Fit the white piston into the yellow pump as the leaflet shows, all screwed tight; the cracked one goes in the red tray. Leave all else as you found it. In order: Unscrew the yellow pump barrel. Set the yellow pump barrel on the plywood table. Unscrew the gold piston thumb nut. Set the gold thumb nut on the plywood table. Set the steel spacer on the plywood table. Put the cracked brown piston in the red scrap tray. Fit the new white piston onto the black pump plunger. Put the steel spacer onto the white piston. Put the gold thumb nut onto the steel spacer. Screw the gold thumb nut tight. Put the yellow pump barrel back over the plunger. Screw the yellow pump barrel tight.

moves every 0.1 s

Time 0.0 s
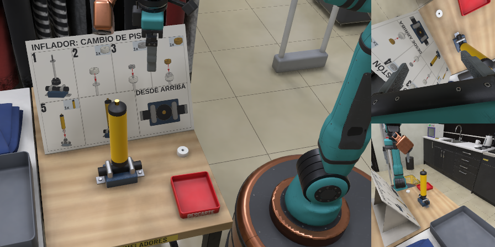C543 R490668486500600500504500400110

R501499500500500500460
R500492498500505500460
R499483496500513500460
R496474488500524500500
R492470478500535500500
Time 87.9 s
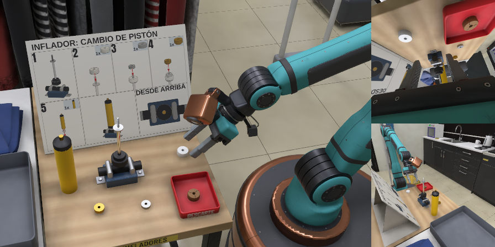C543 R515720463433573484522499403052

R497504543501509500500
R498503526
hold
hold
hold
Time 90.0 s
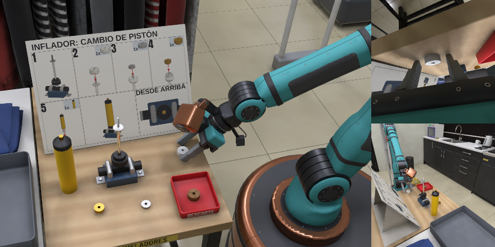C543 R511739474432573490515500401047

R500499500500500500460
R500499500500500500469
hold
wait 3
R501487500
R500472500
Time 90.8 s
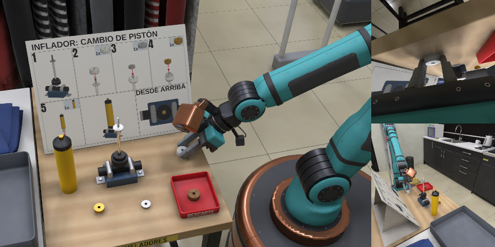C543 R511738474433573490515500401030

R497452498500499500500
R493437495500498500500
R485428490500497500500
R476424485500497500500
R467427480500496500500
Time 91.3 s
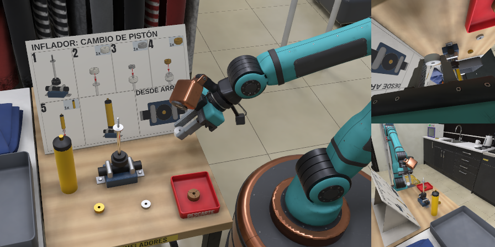C543 R507715471433573489517500401030

R459431475
R452437471500496501500
R447442469500496501500
R444447467499496501500
R442452466499496501500
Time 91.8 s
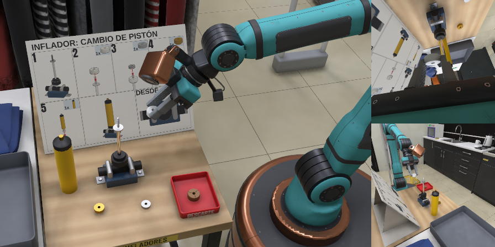C543 R488691461434574486522500402030

R446464467
R452478471500497501500
R468496480
R482509489
R494512496
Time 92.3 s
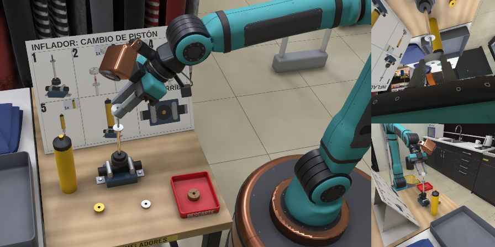C543 R471683450434573483525500403030

hold
hold
hold
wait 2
R502500500
R502502500
